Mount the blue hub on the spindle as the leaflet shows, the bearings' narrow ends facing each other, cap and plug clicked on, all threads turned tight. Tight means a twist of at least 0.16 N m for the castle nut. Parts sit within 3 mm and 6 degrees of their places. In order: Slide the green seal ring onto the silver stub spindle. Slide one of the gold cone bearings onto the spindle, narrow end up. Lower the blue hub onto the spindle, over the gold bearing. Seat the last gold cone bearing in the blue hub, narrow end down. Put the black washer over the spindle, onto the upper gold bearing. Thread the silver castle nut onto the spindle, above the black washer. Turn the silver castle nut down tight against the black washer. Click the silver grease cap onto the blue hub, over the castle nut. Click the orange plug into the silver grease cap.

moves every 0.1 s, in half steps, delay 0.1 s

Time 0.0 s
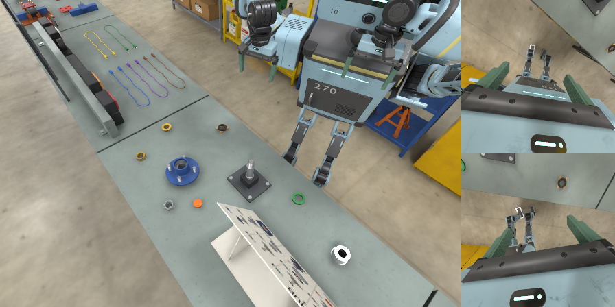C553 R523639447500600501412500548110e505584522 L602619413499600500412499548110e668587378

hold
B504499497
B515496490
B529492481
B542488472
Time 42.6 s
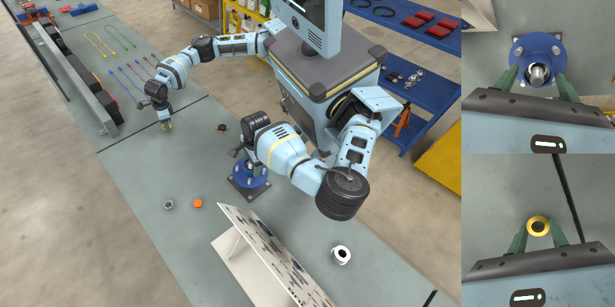C553 R424717454500600500460500592044e469653516 L518689381500600500461500592076e563626319

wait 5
L498500498
hold
hold
hold
R502484498 L500482500
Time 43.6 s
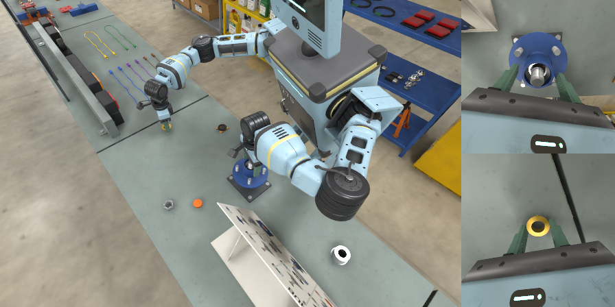C553 R424717454500600500460500592044e469653516 L518689381500600500461500592076e563626319

R509468493 L500460498
R524456481 L499438492
R544458468 L500432482
R562462453 L500446458e537480487
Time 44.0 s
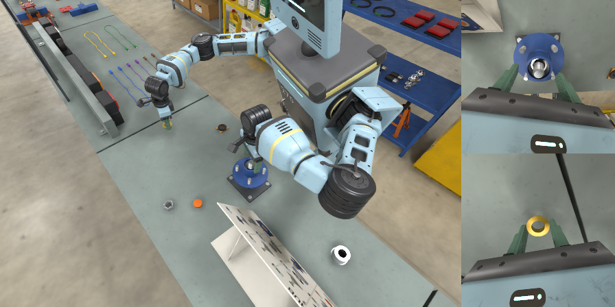C553 R431709449500600500460500592044e469650516 L518676378500600500461500592076e566621318

R575464441e501492490 L499468432e552494481
R580466437e497484476 L499484407e561508475
R586470436 L499492391e565520475
R584462434 L499490387e564516479
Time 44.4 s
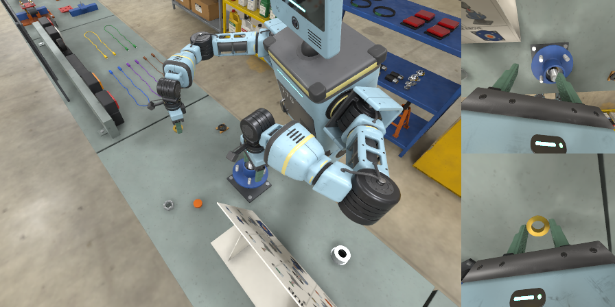C553 R446702437499600500460500592044e468646511 L518673360500600500461500592076e579622313

R586466436 L499494387e554514484
R584464436 L497492387
R584466434 L497494393
R586470436 L499498419
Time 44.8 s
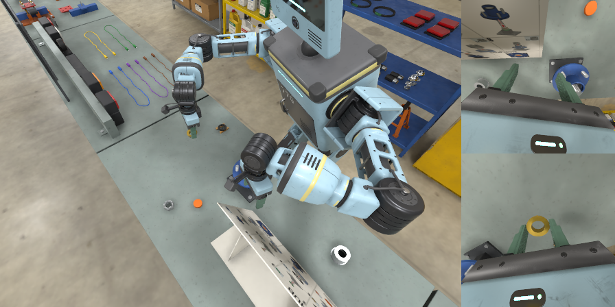C553 R466694421499600500460500592044e468644499 L517671334500600500461500592076e589626310

R582466436 L499496448
R584466436e514478427 L499498476
R586464436e518474427 L499500492
R584466436e522478426 L500500500
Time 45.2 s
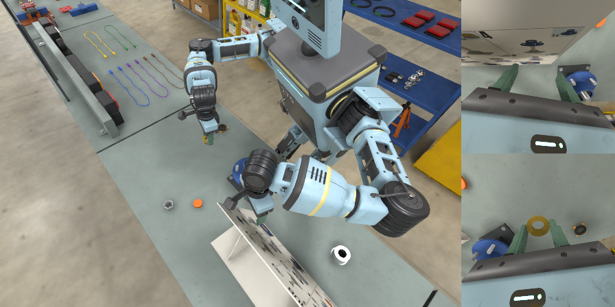C553 R482687408499600500460499592044e471640484 L517671329500600500461500592076e591627310

R584466436e528480423
R584466436e534480423
R584464434e540476424
R582468436500498498500
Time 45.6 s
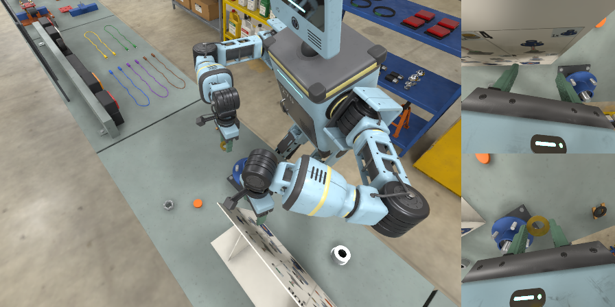C553 R502679392499600500460500592044e478635467 L517671329500600500461500592076e591627310

R577468441
R559476456
R538484471
R518492485
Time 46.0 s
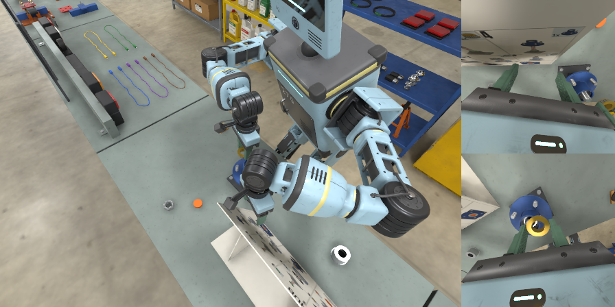C553 R514674383500600500459500591044e486632455 L517671329500600500461500592076e591627310

hold
L500500500
hold
hold
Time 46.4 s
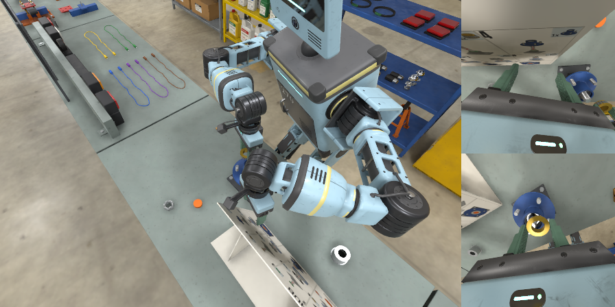C553 R514674383500600500459500591044e486632454 L517671329500600500461500592076e591627310

R515506492
R528512484
R524514487
R513514492
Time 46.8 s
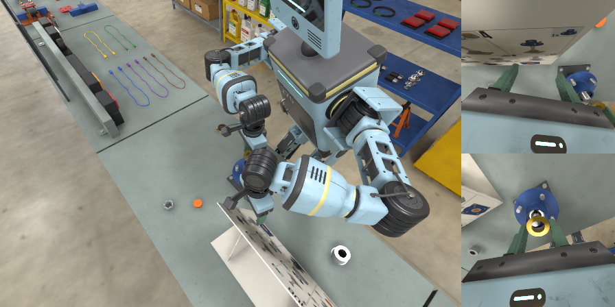C553 R518677380500600500459500591044e489633451 L517671329500600500461500592076e591627310

R506520497
R500526500
R500528500
R500526500
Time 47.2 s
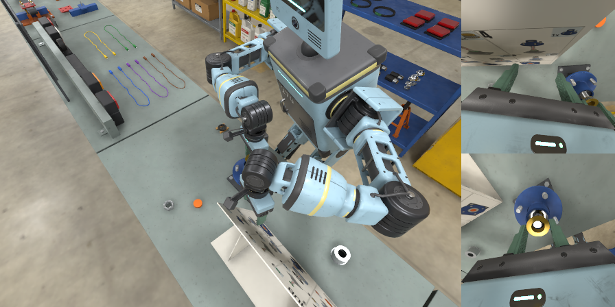C553 R518682380500600500459500591044e489636451 L517671329500600500461500592076e591627310

R500524500
R500524500e498506502
R500520500
R500514500
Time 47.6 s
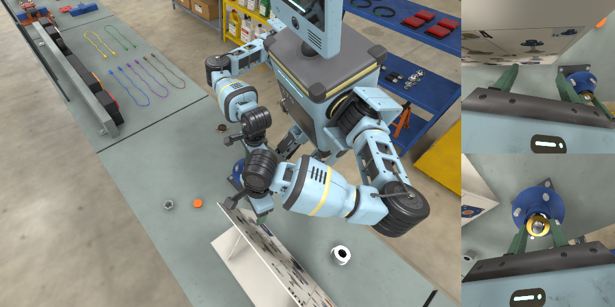C553 R518687380500600500459500591044e488637451 L517671329500600500461500592076e591627310

hold
R498502500
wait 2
R498502500500500500512
hold
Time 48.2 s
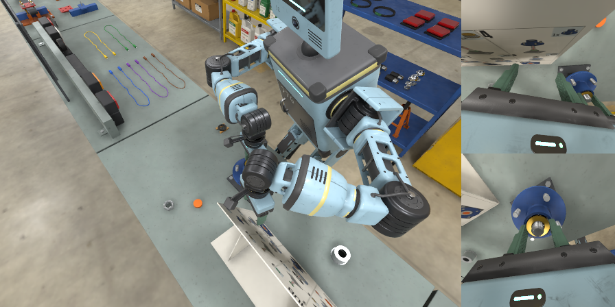C553 R519687380500600500459500591044e488638451 L517671329500600500461500592076e591627310

hold
hold
hold
hold
R500484502
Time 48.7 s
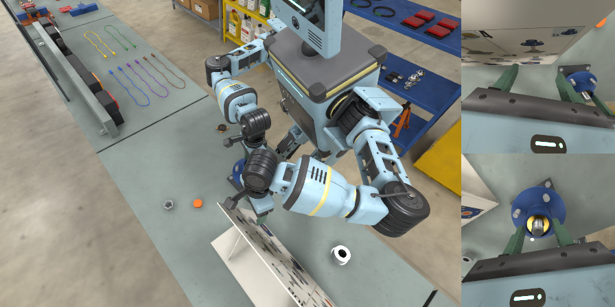C553 R518687380500600500459500591055e488638451 L517671329500600500461500592076e591627310

R499462504500502502500
R493442521500506502500
R484438545500510500500
R473466568500516498500
